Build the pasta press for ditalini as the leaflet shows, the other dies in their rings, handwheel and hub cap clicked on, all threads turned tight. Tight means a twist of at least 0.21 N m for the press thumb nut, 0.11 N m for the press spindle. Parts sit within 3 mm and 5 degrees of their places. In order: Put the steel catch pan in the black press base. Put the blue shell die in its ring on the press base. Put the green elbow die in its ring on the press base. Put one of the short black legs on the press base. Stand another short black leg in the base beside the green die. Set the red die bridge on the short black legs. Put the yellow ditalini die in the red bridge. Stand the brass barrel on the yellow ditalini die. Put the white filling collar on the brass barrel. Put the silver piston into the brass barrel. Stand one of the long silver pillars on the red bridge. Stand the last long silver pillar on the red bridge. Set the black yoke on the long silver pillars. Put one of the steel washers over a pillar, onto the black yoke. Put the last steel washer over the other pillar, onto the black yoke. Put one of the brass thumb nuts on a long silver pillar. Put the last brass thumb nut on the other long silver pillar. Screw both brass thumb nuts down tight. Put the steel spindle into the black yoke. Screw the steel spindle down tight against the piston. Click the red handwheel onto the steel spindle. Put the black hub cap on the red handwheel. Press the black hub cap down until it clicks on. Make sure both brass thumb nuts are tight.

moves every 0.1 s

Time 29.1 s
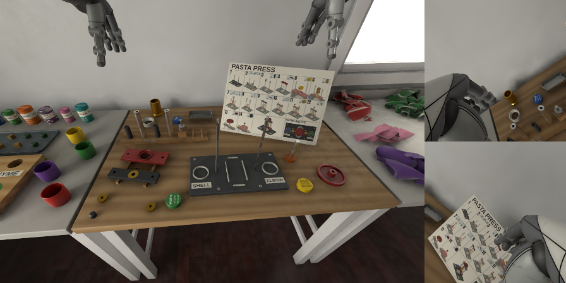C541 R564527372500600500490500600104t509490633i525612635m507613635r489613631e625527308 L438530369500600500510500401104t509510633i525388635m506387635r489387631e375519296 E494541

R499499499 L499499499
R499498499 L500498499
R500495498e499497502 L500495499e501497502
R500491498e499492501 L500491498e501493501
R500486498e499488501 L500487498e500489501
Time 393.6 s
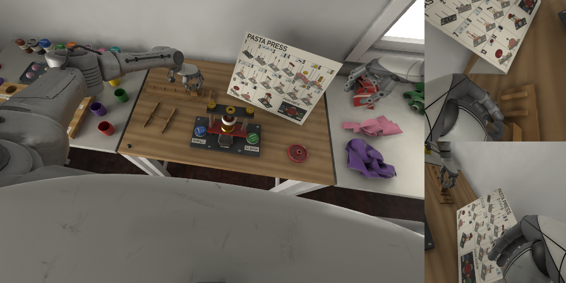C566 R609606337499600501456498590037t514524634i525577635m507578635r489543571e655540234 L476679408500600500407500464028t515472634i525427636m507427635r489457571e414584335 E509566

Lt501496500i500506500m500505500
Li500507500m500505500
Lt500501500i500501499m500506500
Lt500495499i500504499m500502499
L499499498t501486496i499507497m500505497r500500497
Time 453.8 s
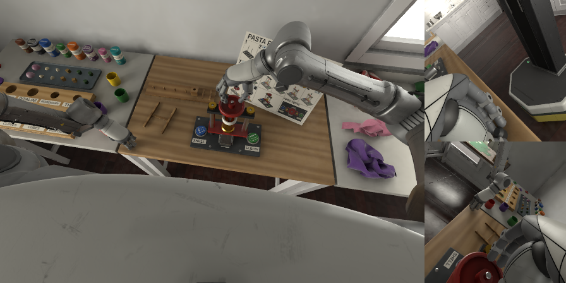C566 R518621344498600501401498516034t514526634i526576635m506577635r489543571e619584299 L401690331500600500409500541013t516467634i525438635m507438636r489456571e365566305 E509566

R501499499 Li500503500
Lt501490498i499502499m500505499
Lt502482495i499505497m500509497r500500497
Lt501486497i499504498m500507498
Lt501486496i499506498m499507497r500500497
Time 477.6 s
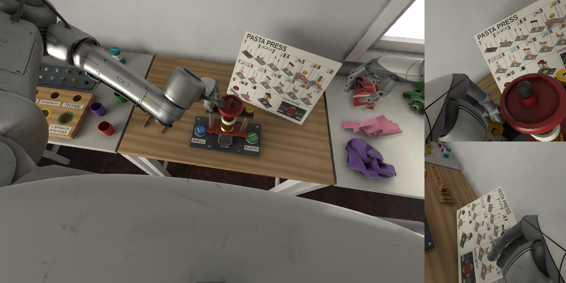C566 R609606338499600502456498590034t514526634i526576635m506576635r489543571e654544234 L499633347510599497472500404017t516465634i526434634m505430634r489453560e404555341 E509566

Lt502464483
Lt502463483i497516494m501519492
L496499502500506500500t502463482
L496499502500511500500t502463482e493489498
L496499502501513500500t502463482e492487498
L496499502501512500500t502463483
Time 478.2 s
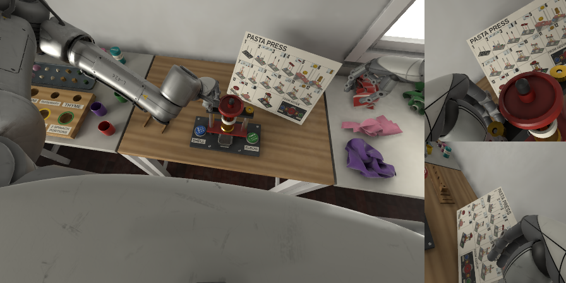C566 R609606338499600502456498590034t514526634i526576635m506576635r489543571e655544234 L499633347509599496461500408018t516465634i526433635m506430634r489453560e402552341 E509566

L497499501500508500500t502463483m500518492
Lt501464483m500517492
Lt501464484m500516493
Lt501465484
Lt500473489i498513495m501512495
Lt500490498i499505499m500504499
Lt500501500i500499500m500499500
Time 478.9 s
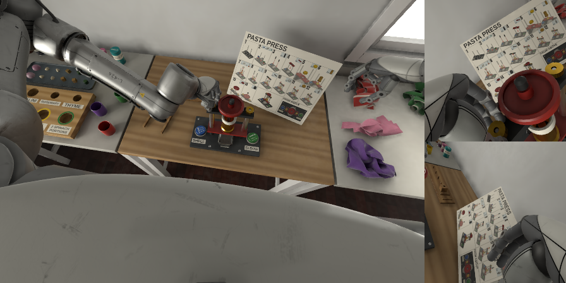C566 R609606338499600502456498590034t514526634i526576635m506576635r489543571e655544234 L499633347509599495455500411019t516466634i527432635m505431635r489453560e401550340 E509566

hold
Lm500499500
Lt500500499i499499500m500499500
Lt500502500i499497500m500497500
Lt499507500i499493500m501492500r500501503
Lt498509500i499491500m501492501r500501505
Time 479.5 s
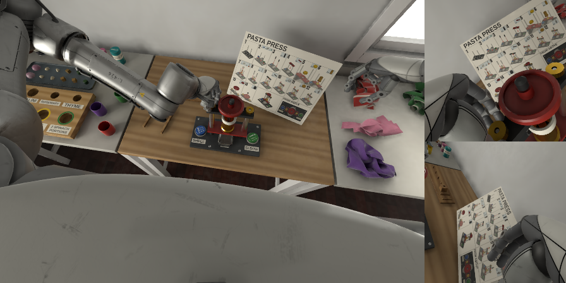C566 R609606338499600502456498590034t514526634i526576635m506576635r489543571e655543234 L499633347509599495455500411028t515470634i526427635m505426634r489453561e401550340 E509566

Lt499506500i500495500m501495501r500501506
Li500499500m501499500r500501506
Lm501501500r500501505
Lt500499500m500502500r500502504
Lm500501500
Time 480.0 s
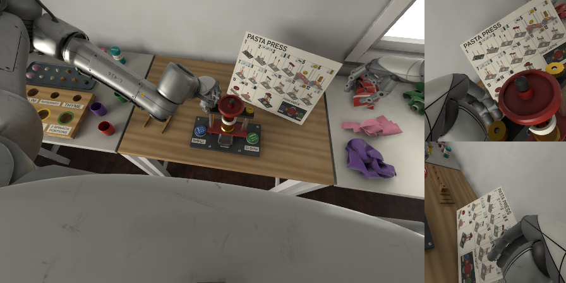C566 R609606338499600502456498590034t514526634i526576635m506576635r489543571e655543234 L499633347509599495455500411038t514476634i525423635m507422635r489456570e401550340 E509566

hold
L499499499r500500501
L499494499
L499488499
L499478499
